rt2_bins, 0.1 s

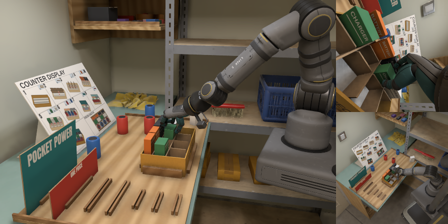R 472 166 97, 31 -33 -89, 93 30 21, 18, tips 13 18 104, 13 59 105, 5 37 53. Base. Camera 48 958 461, 46 -83 -32, -88 -48 1

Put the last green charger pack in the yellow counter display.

0 128 128 129 128 128 128 193 128 127 128 128 128 128 128 128 128 128 128 128
